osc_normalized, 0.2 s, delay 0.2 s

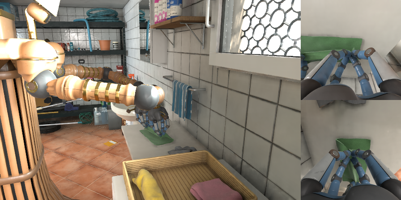R 703 -38 61, 19 3 -98, -76 63 -13, 8, tips 0 -13 179, 13 1 179, -2 14 179, -16 -2 179. L 660 141 56, 19 3 -98, -80 59 -14, 15, tips 0 16 177, 12 0 179, 2 -19 179, -5 1 177. Base. Camera 252 -1242 611, 29 92 -25, 95 -30 -1

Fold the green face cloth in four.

[-0.001, 0.002, -0.037, 0.011, 0.005, 0.009, 1.00, 0.000, 0.000, 0.000, 0.000, 0.000, 0.000, 0.000, 0.000, 0.000, 0.000, 0.000, 0.000, -0.018, -0.003, -0.037, -0.003, 0.011, -0.005, 0.99, 0.000, 0.000, 0.000, 0.000, 0.000, 0.000, 0.000, 0.000, 0.000, 0.000, 0.000, 0.000, 0.000, 0.000, 0.000]
